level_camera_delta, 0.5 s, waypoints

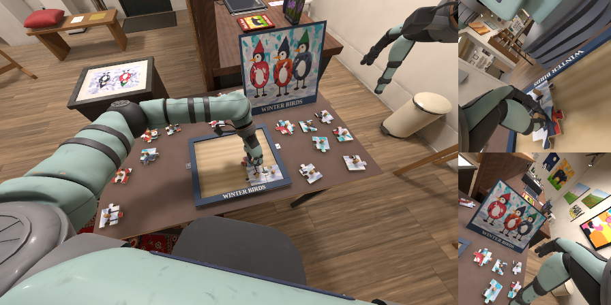R 299 213 309, 0 100 0, 18 0 98, 81, tips 13 -10 103, 18 89 104, 3 90 105. L 63 496 249, 5 100 0, -57 3 82, 4, tips 13 -30 105, 20 -47 105, 5 -46 106. Camera 528, -4 87 50, 100 4 0

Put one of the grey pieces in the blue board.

L500500501500499499503t500502500i500498500m500498500
